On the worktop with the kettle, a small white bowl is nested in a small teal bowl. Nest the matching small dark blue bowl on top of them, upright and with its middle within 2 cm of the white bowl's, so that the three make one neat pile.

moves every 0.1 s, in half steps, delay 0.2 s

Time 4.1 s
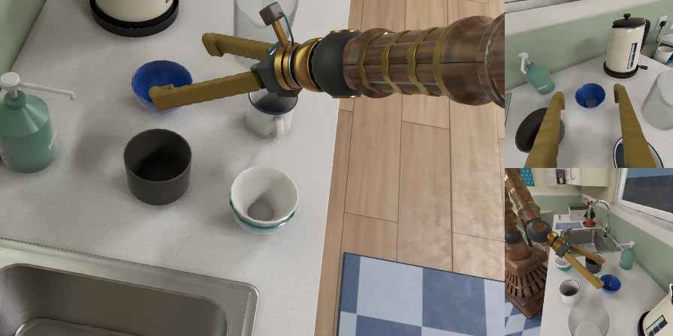C554 R490717455429556543552500585133

R475548518
R477540515
R482532511
R484530510
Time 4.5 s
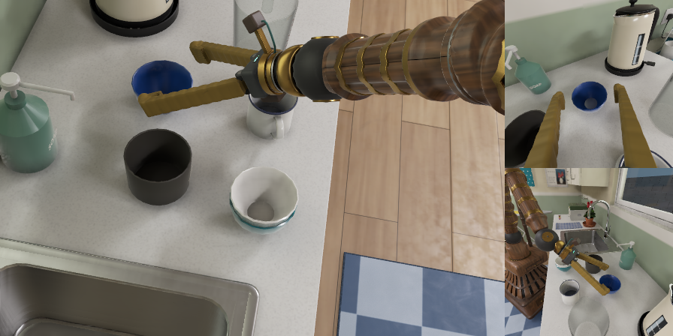C554 R484726459429557542551500586133

R489524508
R491518507
R497512506
hold
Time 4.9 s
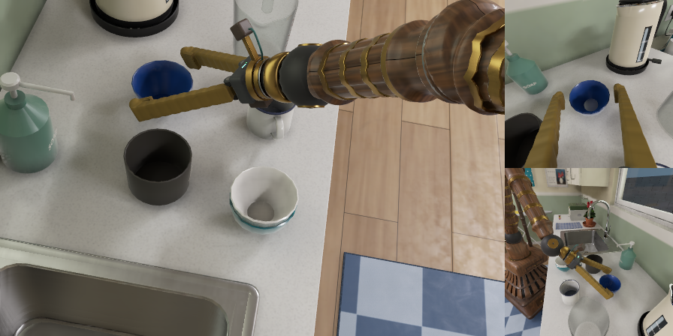C554 R481731461429557542551500586133

hold
R502500498500500500460
R502500498500500500460
R504500499500500500460
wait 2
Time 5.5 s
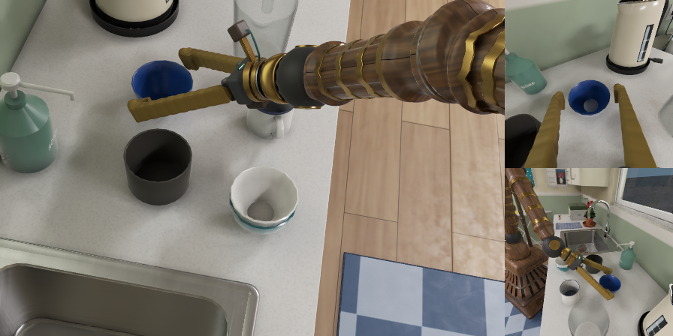C554 R480732461429557542551500586133

R502502500500500502460
R502500500500500502460
R502500498500500500460
R502500498500500500490
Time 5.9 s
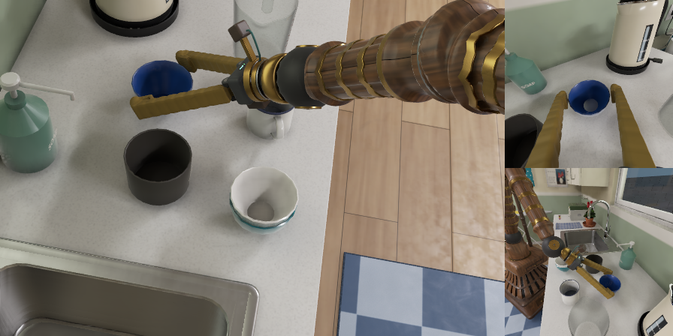C554 R481732461429556542551501586109

R504500501500500500490
R504500501500500500490
hold
hold
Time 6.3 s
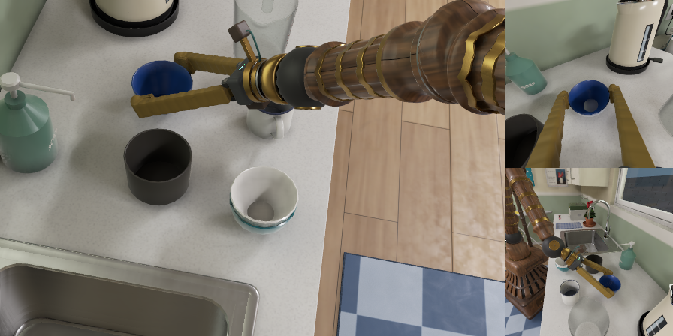C554 R481732461429557542551500586109

hold
hold
hold
R511490494
R520478489
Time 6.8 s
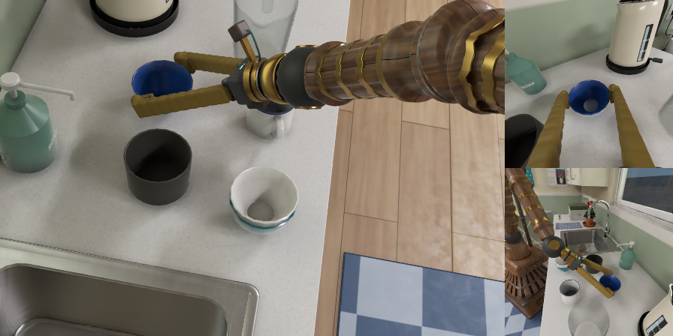C554 R481732461429557542552500586108

R533462481
R545448475
R556434468
R563430464
